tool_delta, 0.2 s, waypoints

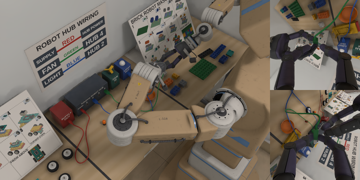R 113 940 872, -77 53 -36, -50 -85 -19, 5, tips 0 -10 145, 0 12 145. L 101 918 841, 23 66 71, -80 54 -25, 22, tips 0 20 145, 0 -19 145. Base. Camera 1152, 0 78 62, 100 1 0

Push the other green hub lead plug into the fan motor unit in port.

R500500500500500500495t500520489i500464477 L505500513497500499494t500495499i500507498 B500500500
